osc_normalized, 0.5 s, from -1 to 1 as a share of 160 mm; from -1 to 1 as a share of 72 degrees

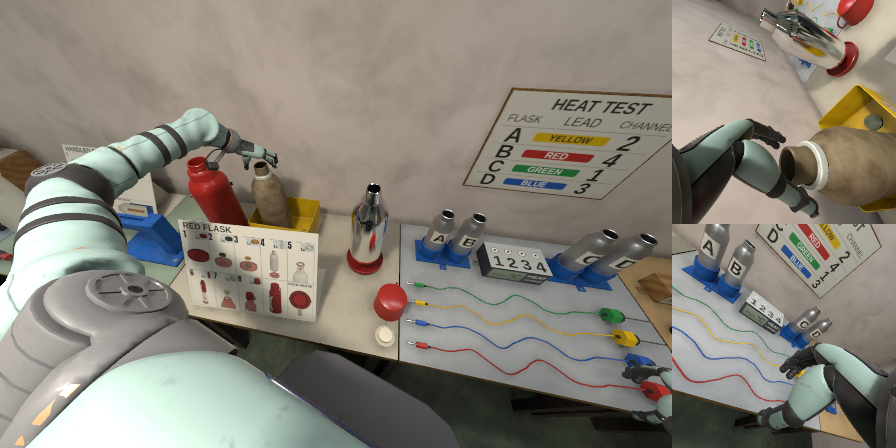R 354 -428 223, 0 0 -100, 99 -12 0, 54, tips 13 6 104, 17 73 105, 3 73 105. L 523 539 326, 35 26 -90, -60 80 0, 78, tips 12 6 105, 18 -84 106, 4 -84 105. Base. Head 27 47. Camera 79 36 742, 59 31 -75, 45 -89 -1

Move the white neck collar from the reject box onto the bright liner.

[0.000, 0.000, 0.000, 0.000, 0.000, 0.000, -0.34, 0.000, 0.000, 0.000, 0.000, 0.000, 0.000, 0.000, 0.000, 0.000, -0.005, -0.003, -0.137, 0.000, 0.000, 0.000, -0.93, 0.000, 0.000, 0.000, 0.000, 0.000, 0.000, 0.000, 0.000, 0.000, 0.000, 0.000, 0.000, 0.000, 0.000]
